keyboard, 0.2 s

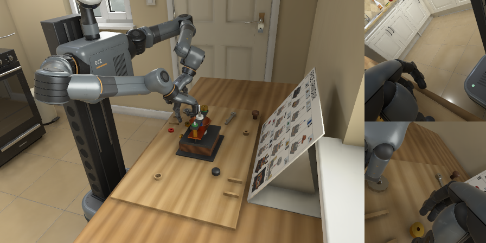R -19 558 949, 0 100 0, 95 0 31, 39, tips 16 19 124, 26 74 125, 6 75 125, -13 40 67. L -58 559 1092, 0 100 1, 78 -1 63, 30, tips 17 -15 108, 27 -78 109, 6 -44 74, -13 -40 66. Base. Camera 610, -3 52 85, 100 7 0

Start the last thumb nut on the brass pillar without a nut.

R> d1 f13 s1
